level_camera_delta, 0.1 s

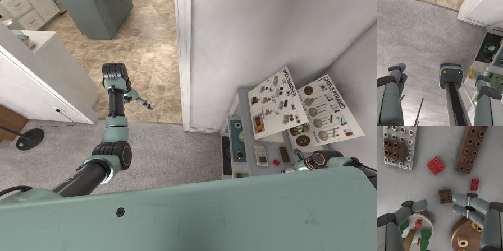R 558 773 151, 0 100 0, 97 0 26, 43, tips 0 -31 130, 12 28 130, -12 29 130. L -281 585 433, 0 100 0, 99 0 10, 126, tips 0 75 145, 12 -74 147, -12 -74 147. Base. Camera 832, 0 87 49, 100 0 0

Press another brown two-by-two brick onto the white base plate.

R509498494500494500497t500503498i500498499m500498499 L500500500 B500500500
